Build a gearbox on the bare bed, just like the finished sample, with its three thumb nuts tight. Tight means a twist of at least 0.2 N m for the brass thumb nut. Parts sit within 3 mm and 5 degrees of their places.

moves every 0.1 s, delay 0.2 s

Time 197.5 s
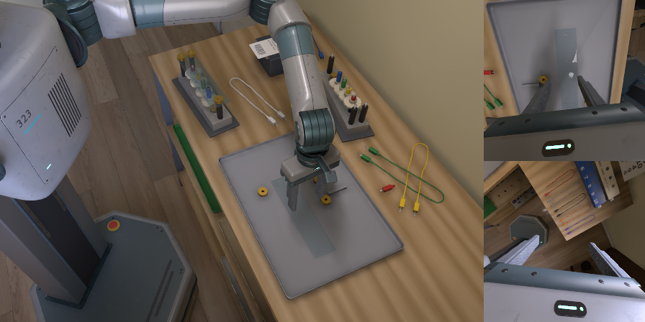C554 R418646258500600500474500403128e332579264 L530742393502600498411501455068e507650475

hold
L499500501500501500500
hold
hold
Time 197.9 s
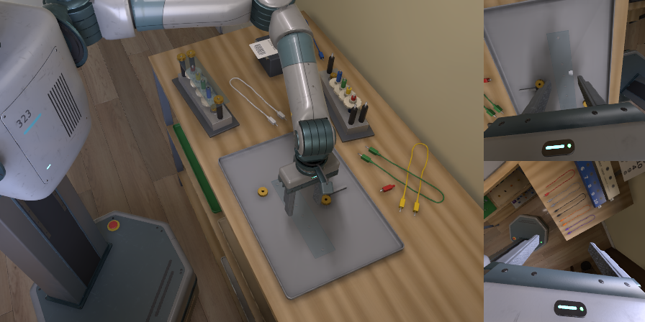C554 R418646258500600500474500403128e332579264 L528743391500600500409500459068e508651470

hold
L499507501
L500516501
L500523502
L500524502
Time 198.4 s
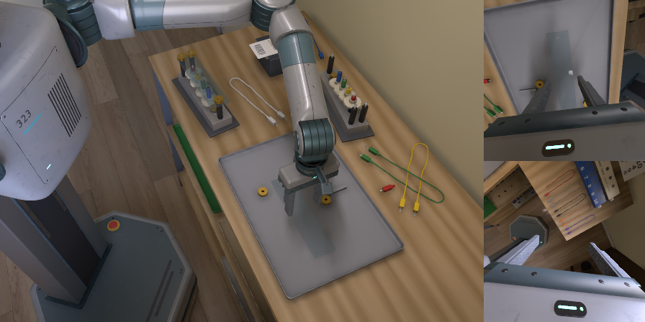C554 R418646258500600500474500403128e332579264 L528744391500600500408500460068e508651470

L500520502
L499516501
hold
L499504501
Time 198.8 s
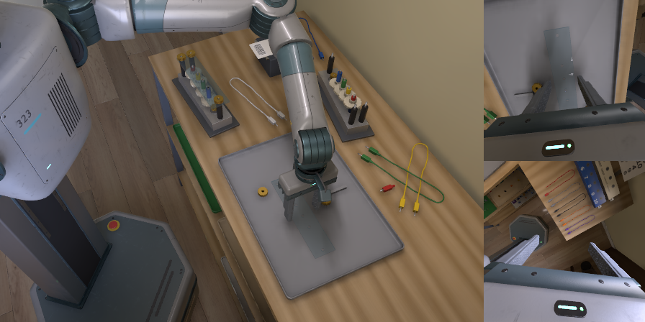C554 R418646258500600500474500403128e332579264 L529752391500600500409500460068e508656469

L499501501
L499500501500500500460
L499500501500500500460
L500500501500500500460
